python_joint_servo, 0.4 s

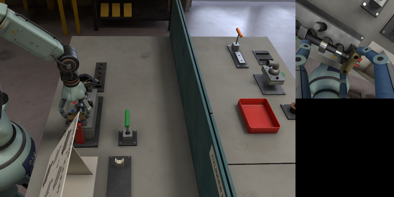R joints -12 -6 135 -3 44 106, 283 60 152, 0 -1 -100, -2 -100 1, 103, tips 0 -91 143, 40 17 149, -40 17 149. Torso joints 285. Base. Camera 497 -758 977, 6 73 -68, 100 -6 3
arm.servo_j([-0.217, -0.101, 2.352, -0.053, 0.775, 1.846])
arm.gripper.move(0.103)
arm.move_thumb(0.000, -0.091, 0.143)
arm.move_index(0.040, 0.017, 0.149)
arm.move_middle(-0.040, 0.017, 0.149)
torso.move(0.285)
base.move(0.000, 0.000, 0.000)

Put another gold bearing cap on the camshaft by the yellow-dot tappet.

arm.servo_j([-0.216, -0.079, 2.366, -0.055, 0.739, 1.849])
arm.gripper.move(0.088)
arm.move_thumb(0.000, -0.090, 0.143)
arm.move_index(0.020, 0.015, 0.146)
arm.move_middle(-0.020, 0.015, 0.146)
